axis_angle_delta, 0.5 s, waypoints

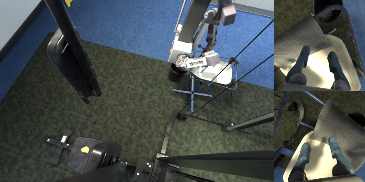R 248 -102 213, -8 -5 -100, -71 70 2, 40. L 247 62 214, -9 4 -100, 70 72 -3, 40. Base. Camera -171 -1065 1526, -8 39 -92, 96 27 3

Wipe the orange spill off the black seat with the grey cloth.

right position: 1.1 0.6 -5.0; rotation: 0.68 0.71 -0.17 6.4
left position: 1.4 0.5 -5.3; rotation: -0.70 0.71 0.05 11.9
base: 0.0 0.0 0.0
